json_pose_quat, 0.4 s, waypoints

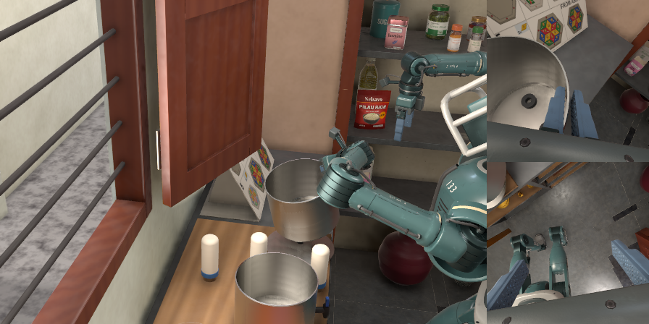R 323 -263 355, 0 0 -100, 0 -100 0, 110. L 496 -94 252, 60 -51 -61, -64 -77 2, 10. Base. Camera 7 1419 1092, 40 -79 -47, -88 -47 3
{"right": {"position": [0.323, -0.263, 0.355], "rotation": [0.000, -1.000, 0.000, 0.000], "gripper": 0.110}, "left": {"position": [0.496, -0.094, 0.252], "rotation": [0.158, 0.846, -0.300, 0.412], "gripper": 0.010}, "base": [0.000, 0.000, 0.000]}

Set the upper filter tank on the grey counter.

{"right": {"position": [0.322, -0.264, 0.356]}, "left": {"position": [0.480, -0.173, 0.242], "rotation": [0.188, 0.815, -0.373, 0.402], "gripper": 0.000}}
